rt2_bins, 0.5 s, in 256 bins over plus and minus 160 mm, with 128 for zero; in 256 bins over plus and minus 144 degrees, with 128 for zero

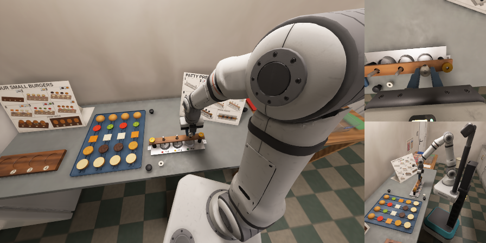R 363 217 120, 0 0 -100, 38 -93 0, 27. Base. Head 15 52. Camera -3 169 684, 60 16 -78, 25 -97 0

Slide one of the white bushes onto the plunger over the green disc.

0 127 128 115 128 128 128 218 128 128 128 128 128
